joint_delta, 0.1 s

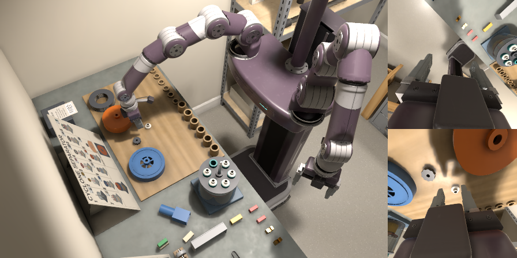R joints 10 65 28 44 0 52 1, 528 -271 79, -16 3 -99, -19 -98 0, 42. L joints 52 4 15 126 0 34 -20, 233 411 321, 0 1 -100, 53 -85 0, 94. Torso joints 848. Base. Camera 805 601 1313, -31 -47 -82, -85 53 1

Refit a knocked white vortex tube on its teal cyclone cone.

R502463537533503447496488 L500500500500500500499500 B500500500
